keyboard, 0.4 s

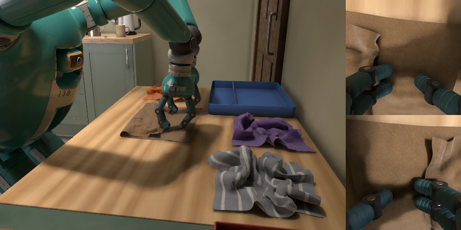R 1 299 790, -10 99 2, -98 -10 16, 25, tips 0 -21 145, 12 20 146, -12 20 147. L 27 298 939, -11 99 2, 98 11 -16, 25, tips 0 22 145, 12 -21 146, -12 -20 146. Base. Camera 318, 0 32 95, 100 1 0

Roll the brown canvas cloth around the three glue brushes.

R> a3 w1 l1 z20 thumb 0 -8 -1 index 0 6 0 middle 0 6 0 L> a3 w1 k1 l1 z13 thumb 0 5 0 index 0 -5 0 middle 0 -6 0
